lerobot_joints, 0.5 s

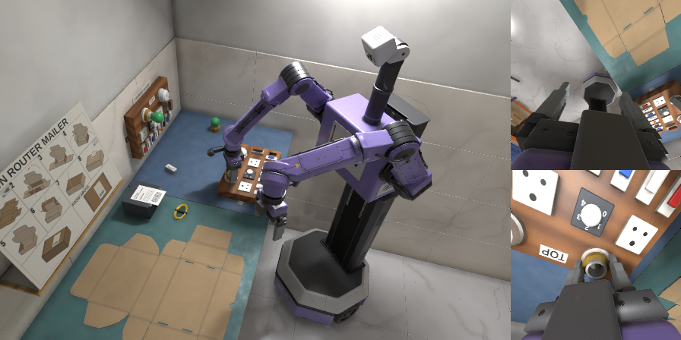R joints 140 -14 -14 114 48 -39 164, 453 -285 63, 0 0 -100, 16 99 0, 47. L joints 148 2 19 80 12 -83 44, 554 141 273, 0 0 -100, 0 -100 0, 94. Torso joints 722. Base. Camera 991 684 1162, -41 -60 -69, -86 50 7
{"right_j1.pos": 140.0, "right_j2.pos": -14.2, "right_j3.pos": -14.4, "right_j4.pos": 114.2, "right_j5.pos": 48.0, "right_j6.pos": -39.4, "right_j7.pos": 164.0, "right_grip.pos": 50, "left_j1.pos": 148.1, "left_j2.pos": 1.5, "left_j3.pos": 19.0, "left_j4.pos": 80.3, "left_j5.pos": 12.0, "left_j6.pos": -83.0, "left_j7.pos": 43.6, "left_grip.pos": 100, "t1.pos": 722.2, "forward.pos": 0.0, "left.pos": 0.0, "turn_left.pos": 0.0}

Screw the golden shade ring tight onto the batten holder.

{"right_j1.pos": 140.0, "right_j2.pos": -13.8, "right_j3.pos": -14.2, "right_j4.pos": 114.1, "right_j5.pos": 47.4, "right_j6.pos": -39.2, "right_j7.pos": 162.3, "right_grip.pos": 66, "left_j1.pos": 148.1, "left_j2.pos": 1.5, "left_j3.pos": 19.0, "left_j4.pos": 80.3, "left_j5.pos": 12.0, "left_j6.pos": -83.0, "left_j7.pos": 43.6, "left_grip.pos": 100, "t1.pos": 722.2, "forward.pos": 0.2, "left.pos": 0.0, "turn_left.pos": 0.0}
